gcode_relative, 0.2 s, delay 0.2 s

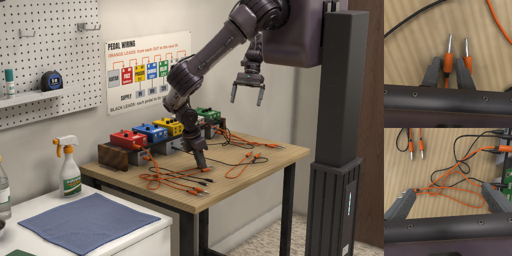R 441 -271 185, -10 46 -88, 98 21 0, 110. L 381 104 18, -13 -28 -95, -91 41 0, 26. Base. Camera -833 1639 741, 61 -74 -28, -77 -64 1

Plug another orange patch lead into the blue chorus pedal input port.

T2 G91 G1 X0.0 Y0.0 Z0.0 A0.0 B0.0 C0.0 S0.0
